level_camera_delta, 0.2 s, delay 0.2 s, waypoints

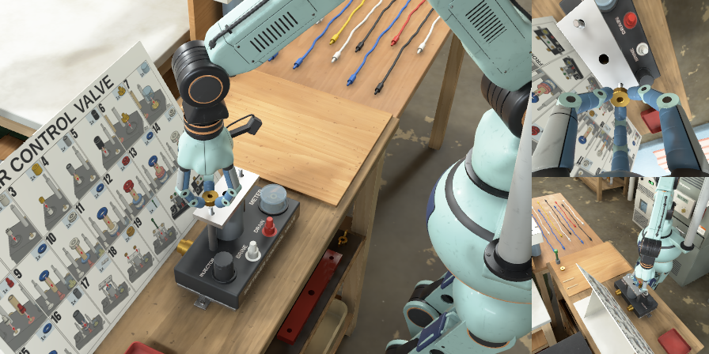R -87 881 836, 0 100 0, 5 0 -100, 21, tips 0 -20 146, 17 10 146, -14 8 146. Base. Camera 1067, 1 71 71, 100 -1 0

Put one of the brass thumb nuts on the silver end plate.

R500515501500500500485t500509497i491494496m509492495 B500500500
